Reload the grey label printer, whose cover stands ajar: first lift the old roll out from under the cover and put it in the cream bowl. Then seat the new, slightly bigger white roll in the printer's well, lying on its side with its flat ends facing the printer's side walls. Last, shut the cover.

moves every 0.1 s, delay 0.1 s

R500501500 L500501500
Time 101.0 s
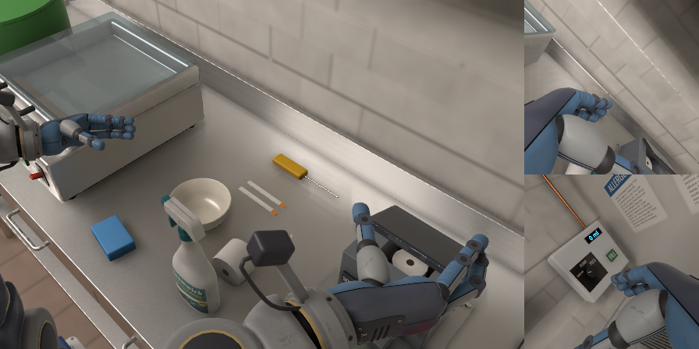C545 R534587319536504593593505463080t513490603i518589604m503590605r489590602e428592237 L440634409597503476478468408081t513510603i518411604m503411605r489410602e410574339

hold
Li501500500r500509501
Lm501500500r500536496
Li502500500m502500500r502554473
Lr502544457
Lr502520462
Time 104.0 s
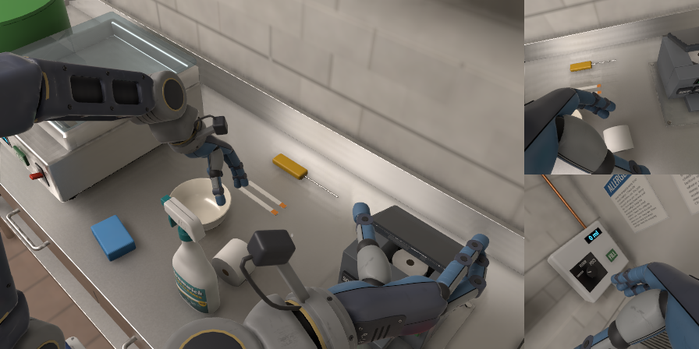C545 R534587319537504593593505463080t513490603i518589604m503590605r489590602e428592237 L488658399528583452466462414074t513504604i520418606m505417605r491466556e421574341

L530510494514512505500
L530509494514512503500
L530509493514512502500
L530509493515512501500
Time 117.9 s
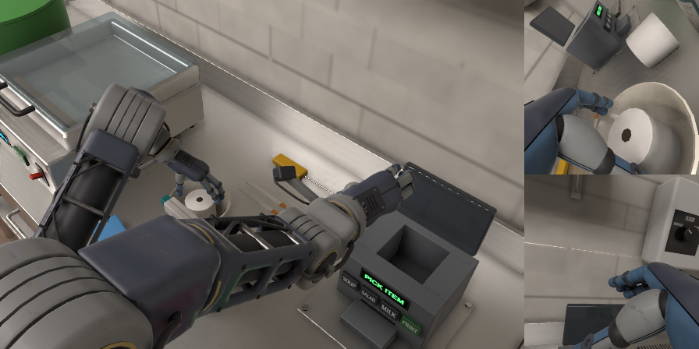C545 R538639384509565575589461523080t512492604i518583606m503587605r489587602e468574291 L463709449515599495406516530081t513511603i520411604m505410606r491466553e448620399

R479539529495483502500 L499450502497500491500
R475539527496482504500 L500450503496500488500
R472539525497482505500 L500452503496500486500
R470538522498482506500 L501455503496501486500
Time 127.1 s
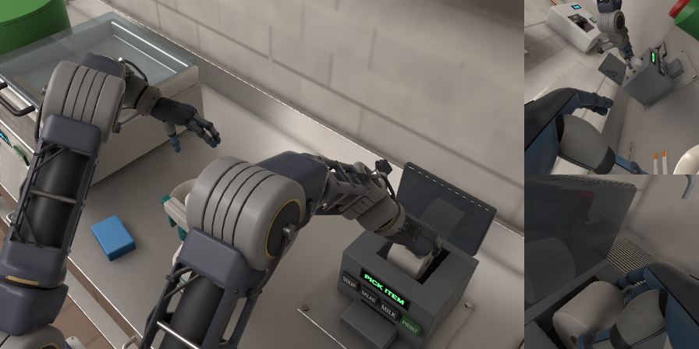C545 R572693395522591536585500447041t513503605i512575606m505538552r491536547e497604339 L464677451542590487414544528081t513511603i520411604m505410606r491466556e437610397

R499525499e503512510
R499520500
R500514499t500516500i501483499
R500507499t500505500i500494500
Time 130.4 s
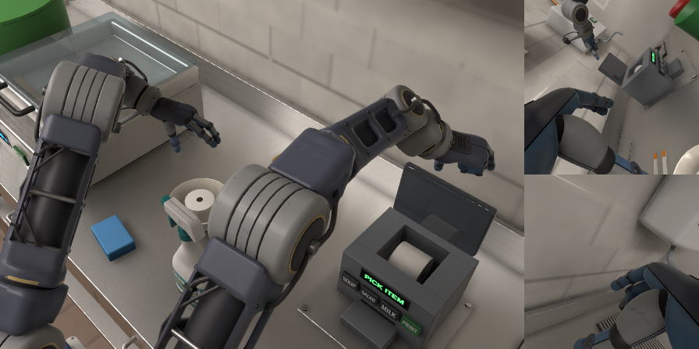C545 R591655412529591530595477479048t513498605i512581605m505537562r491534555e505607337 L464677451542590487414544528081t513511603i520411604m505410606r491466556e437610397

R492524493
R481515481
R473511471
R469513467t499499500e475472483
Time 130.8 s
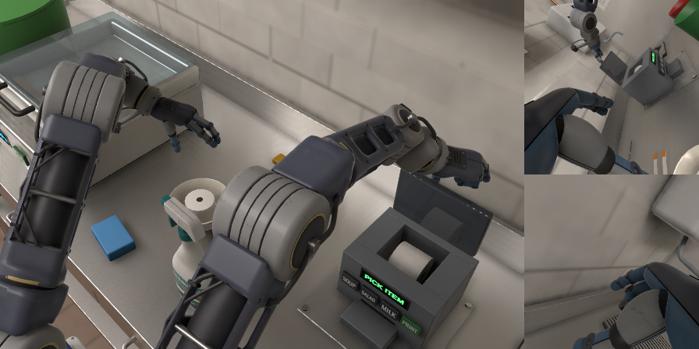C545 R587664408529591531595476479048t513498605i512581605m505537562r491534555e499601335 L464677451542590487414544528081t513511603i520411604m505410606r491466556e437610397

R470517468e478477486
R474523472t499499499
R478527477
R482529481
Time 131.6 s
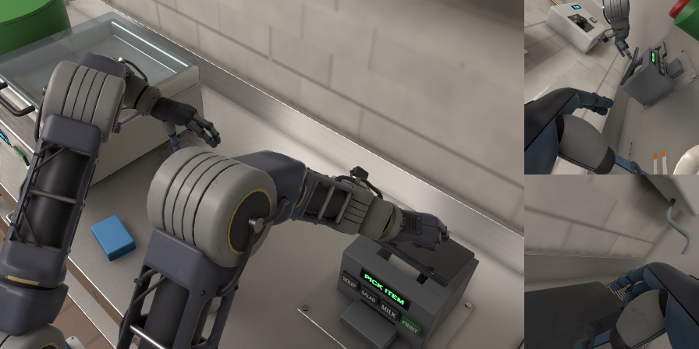C545 R570683390529591531595477479049t512497604i512581605m505537562r491534555e488596335 L464677451542590486414544528081t513511603i520411604m505410606r491466556e437610397

R498510497
R499507498
R499504499
Rt500500501
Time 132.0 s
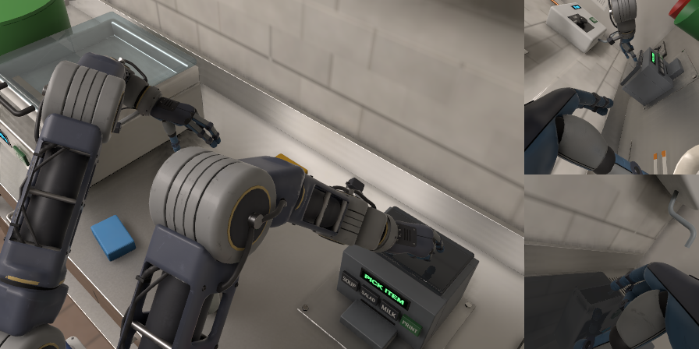C545 R569687389529591531595477479049t512497604i512581605m505537562r491534555e488597336 L464677451542590487414544528081t513511603i520411604m505410606r491466556e437610397

hold
R500501499
hold
R499501499
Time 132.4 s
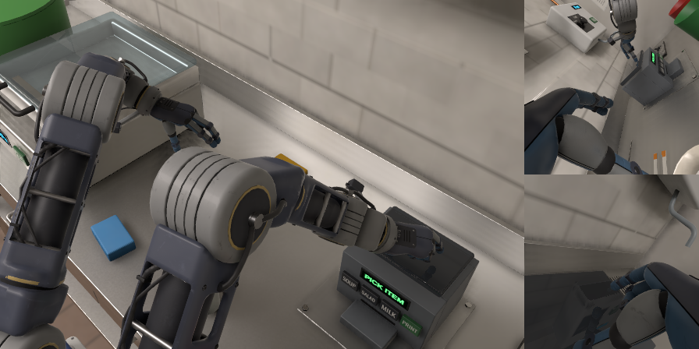C545 R569687389529591531595477479049t512497605i512581605m505537562r491534555e488597336 L464677451542590487414544528081t513511603i520411604m505410606r491466556e437610397

R499501499
R499502499
hold
R500502499
R500503499
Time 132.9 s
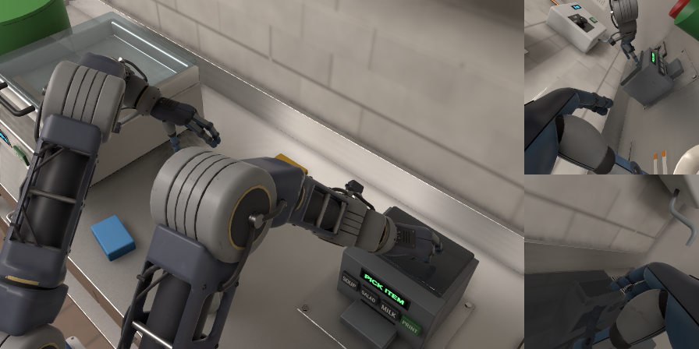C545 R569687389529591531595477479049t512497605i512581605m505537562r491534555e488597336 L464677451542590487414544528081t513511603i520411604m505410606r491466556e437610397

hold
R499503499
Rt500501499
hold
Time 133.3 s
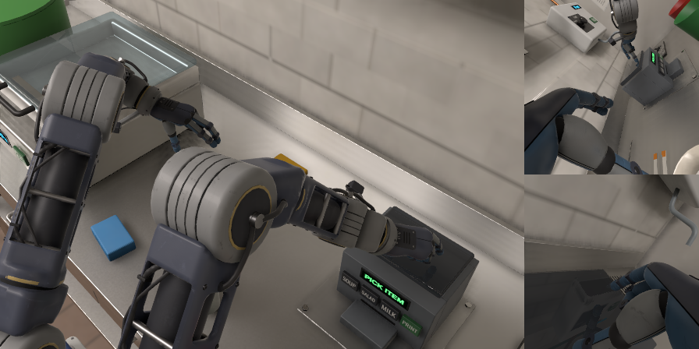C545 R569688389529591531595477479049t513497605i512581605m505537562r491534555e488597336 L464677451542590487414544528081t513511603i520411604m505410606r491466556e437610397

hold
R499492500
R498481498t499497501i500505500
R493471492t500492499i501508498
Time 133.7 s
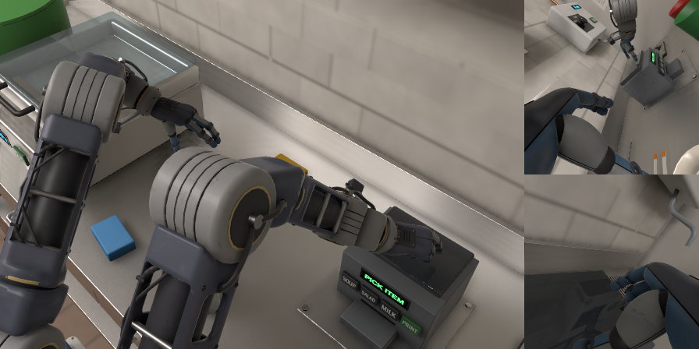C545 R569684389529591531595477479051t513496604i512582605m505537562r491534555e488595334 L464677451542590486414544528081t513511603i520411604m505410606r491466556e437610397

R486468486
R480468480
R477471476
R478473476i500501500
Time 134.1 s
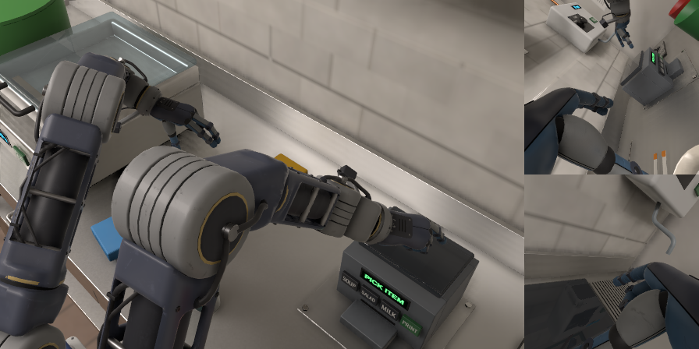C545 R563672383529590531595476479060t513490603i513588603m505537562r491534555e483588326 L464677451542590486414544528081t513511603i520411604m505410606r491466556e437610397

R480477479
R484483484
R489489489
R495495494
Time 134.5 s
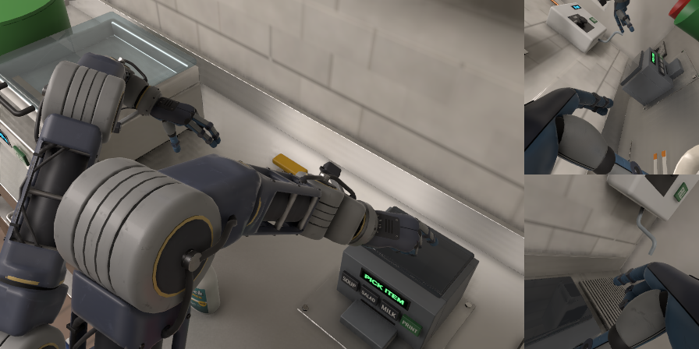C545 R555662375529590531595476479061t513489603i513589603m505537562r491534555e476579311 L464677451542590486414544528081t513511603i520411604m505410606r491466556e437610397

hold
R500500498
R500500499
hold
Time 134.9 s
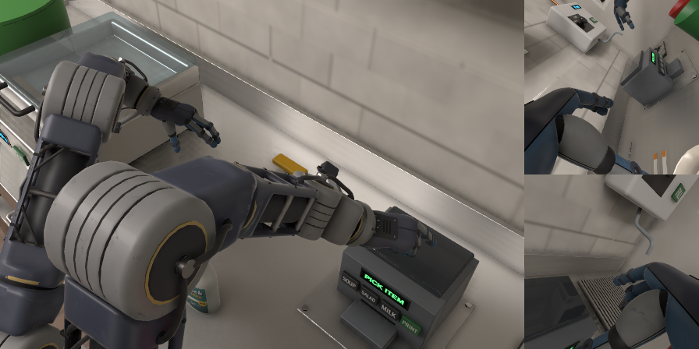C545 R554662374529591531595477479061t513489603i513589603m505537562r491534555e476579311 L464677451542590487414544528081t513511603i520411604m505410606r491466556e437610397

hold
hold
hold
hold
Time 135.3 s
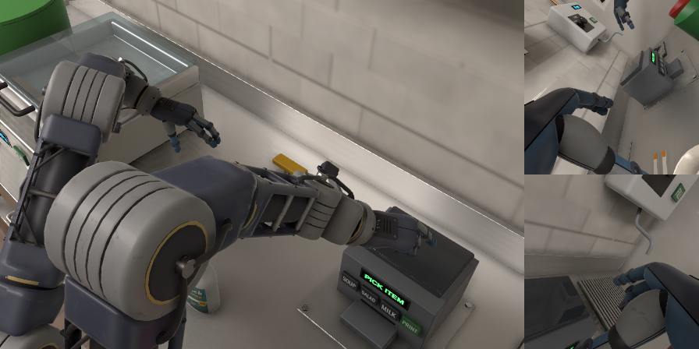C545 R554662374529591531595477479061t513489603i513589603m505537562r491534555e476579311 L464677451542590487414544528081t513511603i520411604m505410606r491466556e437610397

hold
hold
hold
hold
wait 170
done
